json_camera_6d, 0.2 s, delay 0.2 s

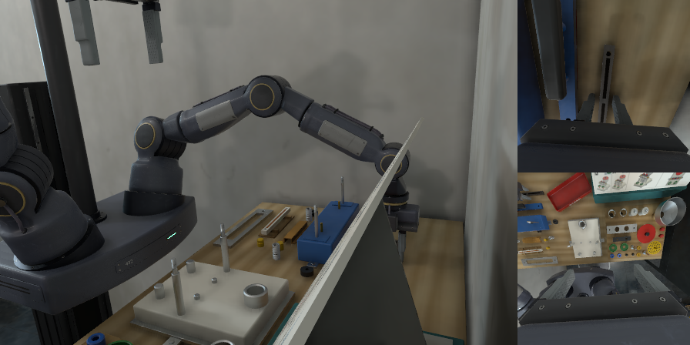R -183 -161 525, 7 96 26, -44 26 -86, 110. L 302 189 872, 7 96 26, 89 6 -45, 32. Base. Camera 445, -7 -96 -26
{"right": {"position": [-0.183, -0.161, 0.525], "rotation": [0.896, 0.053, -0.442, -0.439, 0.264, -0.859], "gripper": 0.110}, "left": {"position": [0.302, 0.189, 0.872], "rotation": [0.447, -0.262, 0.856, 0.892, 0.056, -0.448], "gripper": 0.032}, "base": [0.000, 0.000, 0.000]}

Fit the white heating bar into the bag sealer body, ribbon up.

{"right": {"position": [-0.183, -0.161, 0.525], "rotation": [0.896, 0.052, -0.442, -0.439, 0.264, -0.859], "gripper": 0.110}, "left": {"position": [0.278, 0.129, 0.876], "rotation": [0.446, -0.262, 0.856, 0.892, 0.054, -0.449], "gripper": 0.032}, "base": [0.000, 0.000, 0.000]}
